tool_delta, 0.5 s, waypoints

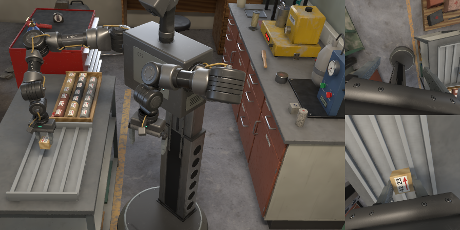R -535 1191 1311, 0 100 0, -100 0 5, 45. L -41 887 976, 0 100 0, -92 0 40, 110. Base. Camera 2128, 3 61 79, 100 -5 0

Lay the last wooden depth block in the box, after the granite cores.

R370489489500500563484 L499501499500500500500
